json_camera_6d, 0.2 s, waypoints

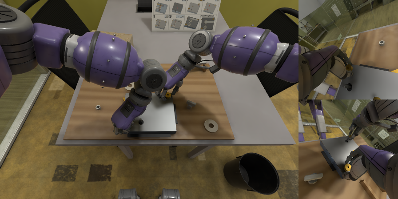R 80 -19 546, 0 53 85, -89 38 -24, 33, tips 15 23 124, 24 70 125, 6 70 125, -10 40 66. L -81 90 478, 0 53 85, 74 -57 36, 18, tips 15 -30 124, 24 -63 126, 6 -64 125, -10 -42 56. Base. Head 0 58. Camera 1247, 0 -53 -85
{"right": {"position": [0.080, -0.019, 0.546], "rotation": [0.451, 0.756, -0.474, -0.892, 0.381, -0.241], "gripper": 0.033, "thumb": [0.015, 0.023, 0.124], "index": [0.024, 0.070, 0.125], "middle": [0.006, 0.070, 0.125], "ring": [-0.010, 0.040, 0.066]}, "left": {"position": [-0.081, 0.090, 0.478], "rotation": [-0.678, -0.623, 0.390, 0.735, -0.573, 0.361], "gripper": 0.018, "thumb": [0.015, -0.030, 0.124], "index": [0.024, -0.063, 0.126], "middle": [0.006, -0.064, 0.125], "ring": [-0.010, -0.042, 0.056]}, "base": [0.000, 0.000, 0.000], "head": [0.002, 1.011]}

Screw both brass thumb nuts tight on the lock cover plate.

{"right": {"position": [0.079, -0.019, 0.546], "rotation": [0.792, 0.518, -0.325, -0.611, 0.670, -0.422], "gripper": 0.022, "thumb": [0.015, 0.029, 0.124], "index": [0.024, 0.065, 0.125], "middle": [0.006, 0.065, 0.125], "ring": [-0.010, 0.041, 0.066]}, "left": {"position": [-0.081, 0.090, 0.477], "rotation": [-0.295, -0.810, 0.507, 0.955, -0.249, 0.158], "gripper": 0.003, "thumb": [0.016, -0.042, 0.121], "index": [0.023, -0.057, 0.124], "middle": [0.007, -0.059, 0.124], "ring": [-0.010, -0.043, 0.056]}, "base": [0.000, 0.000, 0.000], "head": [0.002, 1.010]}
